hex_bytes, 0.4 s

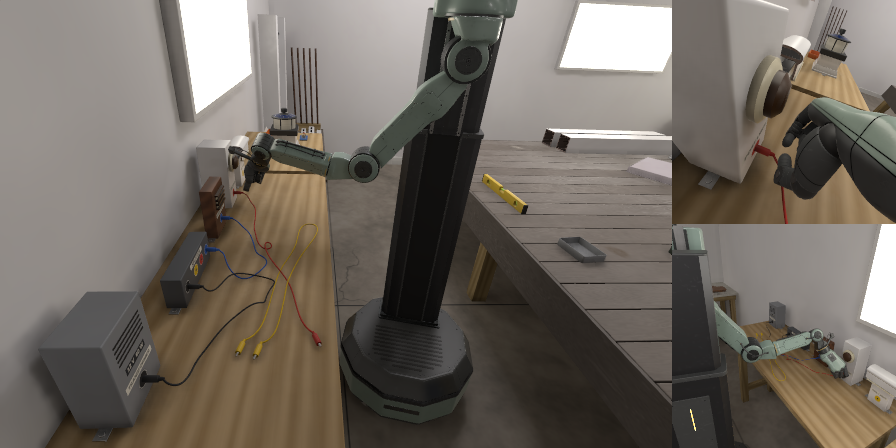R -329 564 1270, -35 94 -1, -3 0 100, 4, tips 19 39 128, 24 72 132, 8 53 77, -13 51 69. Base. Camera 627, 2 49 87, 100 -4 0

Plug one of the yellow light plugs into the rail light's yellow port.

7777FF78E800800800E788077EF8008008107FF8007FC8608017EB855800800800
